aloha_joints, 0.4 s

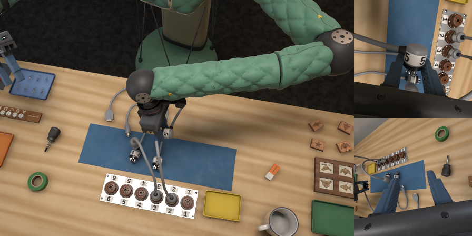R joints 63 42 -34 113 -103 83 48, 797 -165 1095, 48 58 -66, 29 -82 -50, 47. L joints 110 49 -104 114 85 -96 160, 740 265 961, 17 29 -94, 97 11 21, 30. Torso joints 521. Camera 1019 431 1863, -35 -15 -93, -38 92 0
[1.920, 0.860, -1.821, 1.984, 1.483, -1.678, 2.792, 0.28, 1.107, 0.725, -0.587, 1.964, -1.799, 1.453, 0.830, 0.42, 0.521]

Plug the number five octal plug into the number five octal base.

[1.966, 0.640, -1.873, 1.983, 1.355, -1.802, 2.829, 0.19, 1.217, 0.641, -0.666, 1.822, -1.793, 1.627, 1.078, 0.42, 0.521]
